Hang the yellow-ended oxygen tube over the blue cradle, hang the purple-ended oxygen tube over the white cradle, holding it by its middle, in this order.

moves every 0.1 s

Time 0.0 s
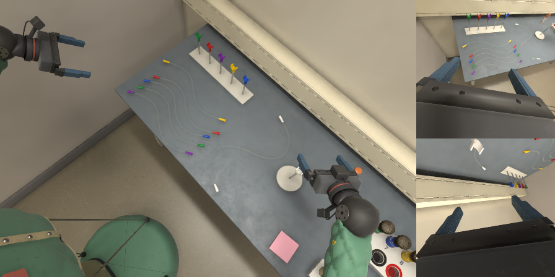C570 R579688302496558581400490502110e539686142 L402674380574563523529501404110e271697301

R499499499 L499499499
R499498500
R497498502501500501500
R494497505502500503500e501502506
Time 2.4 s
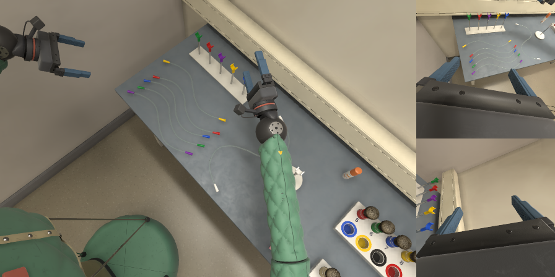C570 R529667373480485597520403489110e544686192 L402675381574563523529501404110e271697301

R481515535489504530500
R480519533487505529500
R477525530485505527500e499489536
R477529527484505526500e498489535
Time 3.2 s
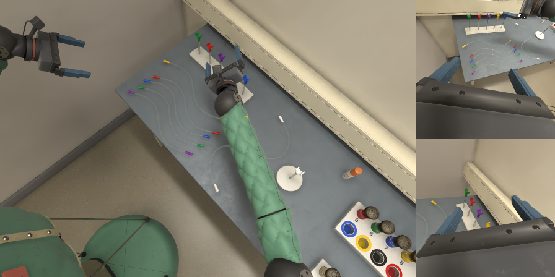C570 R509694397495523597584448517110e544677220 L402674381574563523529501404110e271697301

R473538506480506516500
R474537502480505515500
R473535498480505513500
R477533495481505511500e498483527
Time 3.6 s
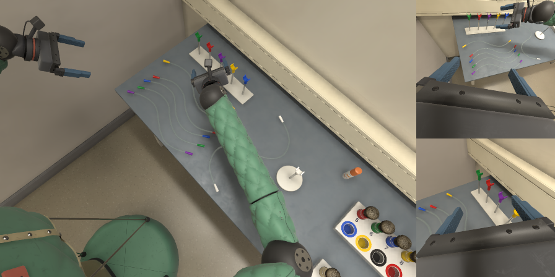C570 R497711398495549587594473521110e542673230 L402674381574563523529501404110e271697301

R477531492481504510500e498482526
R481527490483504508500e498483523
R481524489484504507500e496486521
R484521489485503506500e496488520
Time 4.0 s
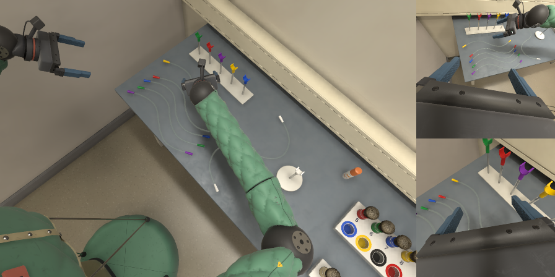C570 R489724394492568573598491519110e542667238 L402674381574563523529501404110e271697301

R487517489488502504500e496490517
R488514490490502503500e495492515
R491510491491502503500e495493513
R493507492493502502500e496495511
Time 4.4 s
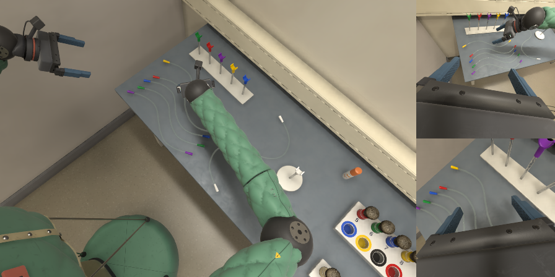C570 R484730391491578562599499517110e541663243 L402674381574563523529501404110e271697301

R496504494495501501500e497496509
R497502496e497498507
hold
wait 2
R500498499
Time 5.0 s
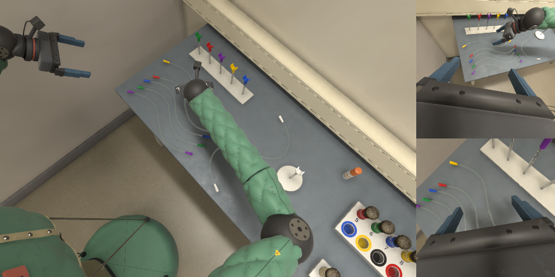C570 R483731390490580560599500516110e541662244 L402674381574563523529501404110e271697301

hold
R500497498
R500496498
R500497498
hold
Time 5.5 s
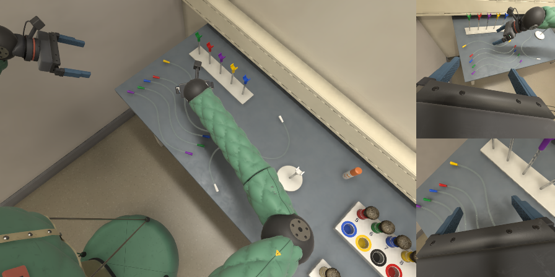C570 R484731390490580560599500516110e541662244 L402674381574563523529501404110e271697301

hold
R499506501500500500460
R498513503500500500460
R498517504500500500460
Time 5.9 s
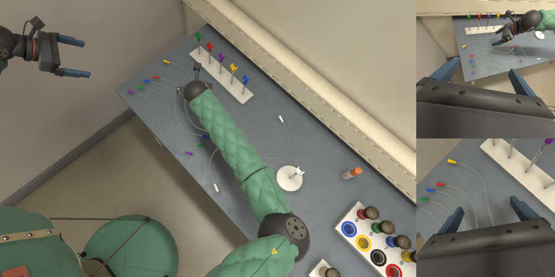C570 R483735391490580560599500516093e540664245 L402674381574563523529501404110e271697301

R499518505500500500460
R499520506500501500460
R498519506501501500462
R498517506501500500500e487506510
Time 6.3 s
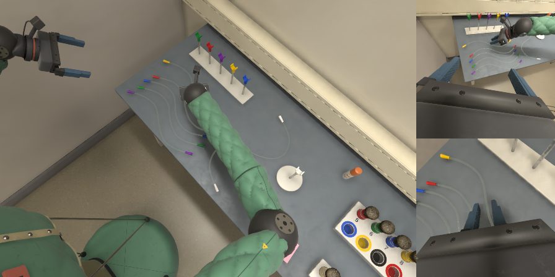C570 R482744394491579560599500516026e535668247 L402674381574563523529501404110e271697301

R499515505
R499513503
R499510500
R500504499
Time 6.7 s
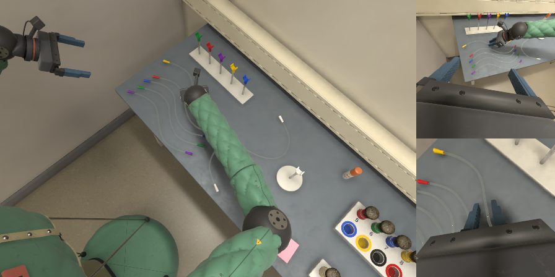C570 R482750396490579560599500516026e532670249 L402674381574563523529501404110e271697301

R500500499
R500499499500500500474
hold
hold
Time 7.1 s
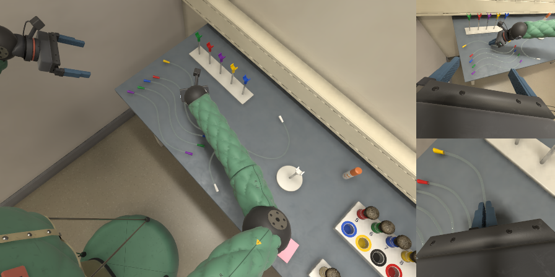C570 R482750396490579560599500516004e531670249 L402674381574563523529501404110e271697301

hold
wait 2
R500491499
R500480499
R500465499
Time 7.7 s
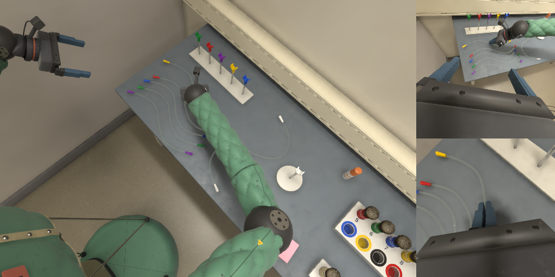C570 R482746396491579560599500516004e533669249 L402674381574563523529501404110e271697301

R499452499e512478505
R500443499e515471506
R502438498500501500500e514472505
R505437498500506500500e511475505
